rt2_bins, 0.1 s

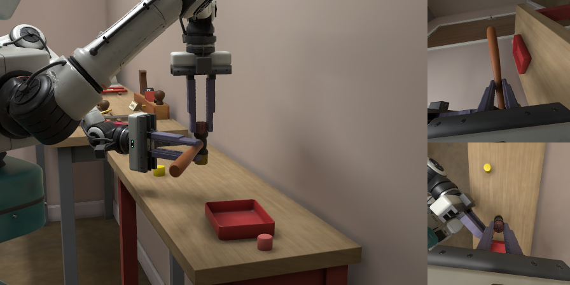R 501 -186 162, 0 0 -100, 78 -63 0, 27. L 440 -218 123, 13 -99 -1, 0 1 -100, 21. Base. Camera -563 -1092 442, 76 62 -22, 63 -77 0

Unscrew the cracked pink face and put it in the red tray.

0 128 128 128 128 128 162 255 128 128 128 128 128 128 255 128 128 128
